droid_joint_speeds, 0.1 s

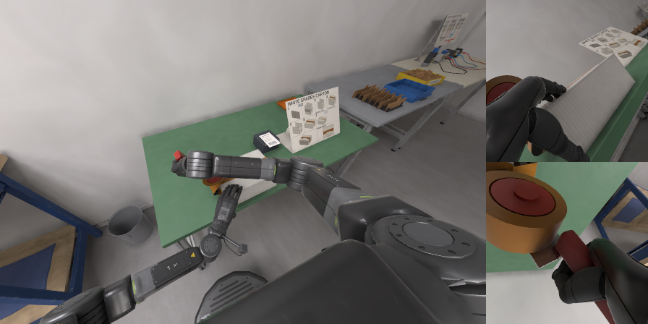R joints 55 21 -68 106 17 -73 -84, 549 -14 249, 99 -7 -13, -7 52 -85, 0, tips 35 58 92, 19 32 78, 7 31 75, -8 28 72, -21 28 68. L joints 33 15 -91 90 -63 -40 103, 388 -146 69, 55 -48 -68, -50 46 -73, 96, tips 15 13 123, 21 -108 123, 4 -107 125, -13 -107 122, -28 -104 102. Torso joints 378. Base. Head -24 47. Camera 61 -28 690, 62 -28 -74, -41 -91 0

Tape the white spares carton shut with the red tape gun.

[0.04, -0.09, 0.00, -0.01, 0.00, -0.09, 0.01, 1.00, 0.000, 0.000, 0.000, 0.000, 0.000, 0.000, 0.000, 0.000, 0.000, 0.000, 0.000, 0.000, 0.000, 0.000, 0.000, 0.00, 0.00, 0.00, 0.00, 0.00, 0.00, 0.00, 0.06, 0.000, 0.000, 0.000, 0.000, 0.000, 0.000, 0.000, 0.000, 0.000, 0.000, 0.000, 0.000, 0.000, 0.000, 0.000, 0.000, 0.000, 0.000, 0.00, 0.00, 0.00]
